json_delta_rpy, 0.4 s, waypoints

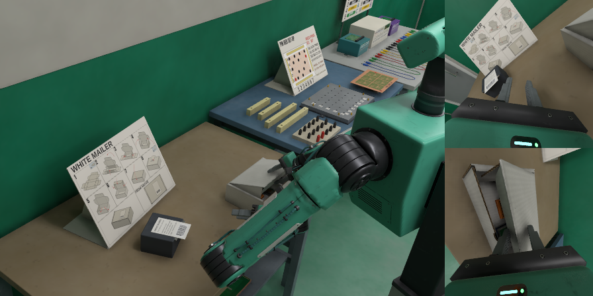R 555 -12 112, 67 23 -70, 66 24 71, 39. L 443 241 106, 83 46 -32, 11 -69 -72, 30. Base. Camera -537 1095 1152, 67 -52 -52, -57 -82 9

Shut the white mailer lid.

{"right": {"position": {"x": -3.8, "y": -1.7, "z": 1.6}, "rotation": {"roll": -8.6, "pitch": 22.9, "yaw": -2.0}, "grip": 0.44}, "left": {"position": {"x": -1.7, "y": 79.9, "z": -7.8}, "rotation": {"roll": 20.8, "pitch": 15.5, "yaw": 2.3}}}
